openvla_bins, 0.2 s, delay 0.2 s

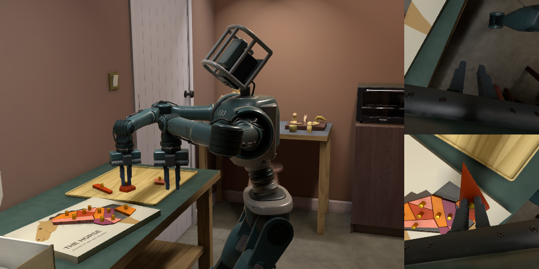R -287 180 1697, 1 98 20, 93 -8 36, 12. L -97 169 1480, 3 98 20, 100 -2 -5, 22. Base. Camera 616, -2 -98 -20

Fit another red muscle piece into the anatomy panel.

128 128 128 129 128 128 0 128 128 128 128 128 128 50 137 147 139
